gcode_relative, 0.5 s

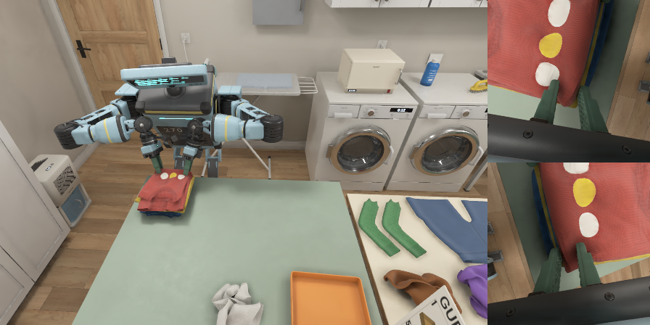R 393 -46 85, 37 26 -89, 93 -3 38, 22. L 397 79 85, 36 -27 -89, -92 3 -38, 27. Base. Camera 1309 391 869, -78 -5 -62, -6 100 -1

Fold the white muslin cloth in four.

T1 G91 G1 X-2.3 Y-0.9 Z11.5 A-0.1 B1.6 C-0.1 S27.9
T2 G91 G1 X-2.5 Y1.2 Z11.0 A0.1 B1.7 C0.0 S28.3
